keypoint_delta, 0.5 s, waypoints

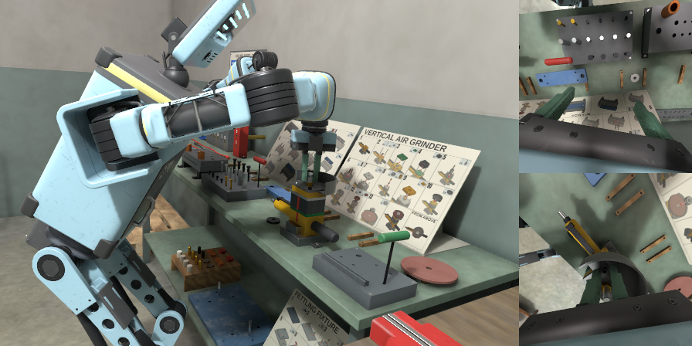R 150 247 995, 1 100 -2, 100 -1 6, 18. L 19 152 1434, 2 100 1, -18 0 98, 106. Base. Camera 407, 2 24 97, 100 -7 0

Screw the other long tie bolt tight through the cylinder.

R500500500524500468476501534 L500500500
